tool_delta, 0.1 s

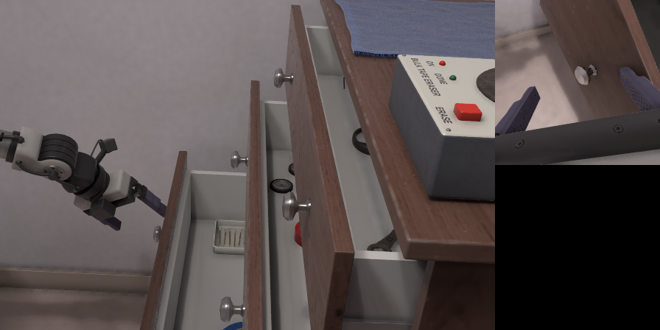R -180 714 1013, 55 77 33, 84 -49 -24, 107. Camera 1125, 3 50 87, 100 -5 0

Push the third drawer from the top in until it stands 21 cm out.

R501532522501500500503
